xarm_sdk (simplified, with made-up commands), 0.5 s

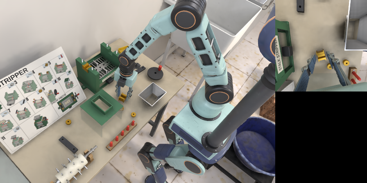R 398 134 800, 0 0 -100, -97 -26 0, 46. Base. Camera -7 683 1749, 31 -52 -80, -75 -64 13
arm.set_servo_cartesian([397.9, 134.0, 799.6, 179.8, 0.0, -75.0])
arm.set_gripper_position(280)
base.move(0.0, 0.0, 0.0)

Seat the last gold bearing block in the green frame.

arm.set_servo_cartesian([398.3, 133.4, 786.1, 180.0, 0.0, -75.0])
base.move(-0.2, 0.1, 0.0)
